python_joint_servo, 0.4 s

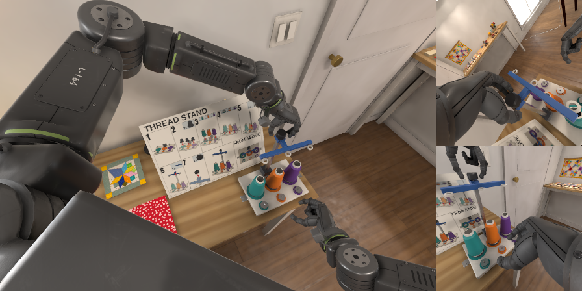R joints 62 58 -123 130 153 55 -25, 364 -118 158, 18 63 -76, 96 -27 0, 24, tips 12 13 104, 12 64 105, 5 36 63, -8 34 55, -18 33 50. L joints 95 26 -114 95 90 -32 5, 525 -2 269, 0 3 -100, -44 90 2, 41, tips 13 -13 104, 20 -66 106, 5 -66 105, -8 -33 55, -18 -33 50. Torso joints 882. Base. Head 23 56. Camera 119 27 740, 51 22 -83, 39 -92 0
right.servo_j([1.074, 1.016, -2.147, 2.268, 2.678, 0.966, -0.429])
right.gripper.move(0.024)
right.move_thumb(0.012, 0.013, 0.104)
right.move_index(0.012, 0.064, 0.105)
right.move_middle(0.005, 0.036, 0.063)
right.move_ring(-0.008, 0.034, 0.055)
right.move_little(-0.018, 0.033, 0.050)
left.servo_j([1.666, 0.459, -1.996, 1.650, 1.566, -0.563, 0.080])
left.gripper.move(0.041)
left.move_thumb(0.013, -0.013, 0.104)
left.move_index(0.020, -0.066, 0.106)
left.move_middle(0.005, -0.066, 0.105)
left.move_ring(-0.008, -0.033, 0.055)
left.move_little(-0.018, -0.033, 0.050)
torso.move(0.882)
base.move(0.000, 0.000, 0.000)
head.move(0.400, 0.976)

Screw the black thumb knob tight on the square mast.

right.servo_j([1.080, 1.021, -2.148, 2.275, 2.683, 0.966, -0.433])
right.gripper.move(0.025)
left.servo_j([1.589, 0.365, -1.881, 1.818, 0.830, -1.192, 1.567])
left.gripper.move(0.035)
left.move_thumb(0.013, -0.019, 0.104)
left.move_index(0.020, -0.063, 0.106)
left.move_middle(0.005, -0.063, 0.105)
left.move_ring(-0.008, -0.034, 0.055)
left.move_little(-0.017, -0.033, 0.049)
torso.move(0.880)
